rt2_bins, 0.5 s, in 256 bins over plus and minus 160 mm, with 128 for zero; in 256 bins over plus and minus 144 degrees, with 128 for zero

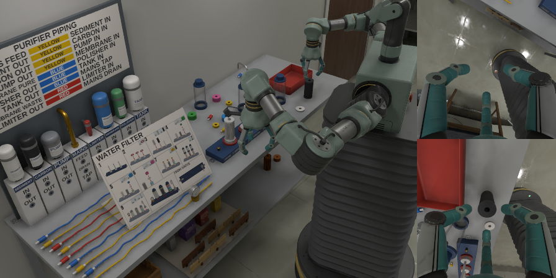R 401 -417 935, 0 0 -100, -82 58 0, 61, tips 0 -39 146, 34 19 146, -34 19 146. L 345 433 1122, 1 0 -100, 64 -77 1, 69, tips 0 43 147, 37 -21 147, -37 -21 147. Base. Camera -85 1486 2017, 40 -69 -60, -89 -45 -6

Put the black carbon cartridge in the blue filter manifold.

0 128 129 93 128 128 128 144 128 128 128 128 128 128 128 128 128 128 128 128 128 128 128 130 128 128 128 128 128 128 128 128 128 128 128 128
